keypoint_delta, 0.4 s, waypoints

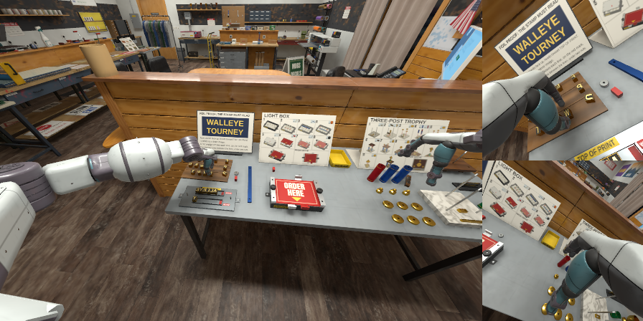R 625 396 412, 0 100 0, 12 0 99, 119, tips 21 -14 152, 30 130 154, 6 130 155. L -169 621 620, 0 100 -1, -13 -1 -99, 15, tips 21 -33 153, 23 -83 155, 9 -54 93. Base. Head 7 42. Camera 688, 0 67 74, 100 0 0

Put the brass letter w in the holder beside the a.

R500500499t500500500i500500500m500500500 L497509506500501506499500497t500500500i500500500m500500499 B500500500
